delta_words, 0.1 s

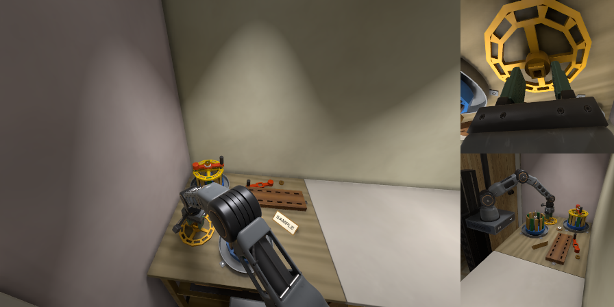R -160 720 441, 0 100 0, -93 0 36, 44. Base. Camera 769, 0 59 81, 100 0 0

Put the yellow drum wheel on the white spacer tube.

R down 9 tipaway 0 close 40 B500500500
